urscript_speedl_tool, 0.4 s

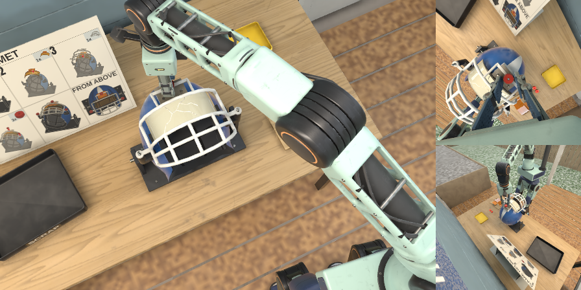R -113 938 454, 0 100 0, -2 0 100, 32. Base. Camera 1976, 0 95 31, 100 0 0

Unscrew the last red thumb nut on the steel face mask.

speedl(in_tool([0.000, 0.000, 0.000, 0.00, 0.01, 1.25]), a=5)
rq_move(255)
set_base([0.000, 0.000, 0.000])
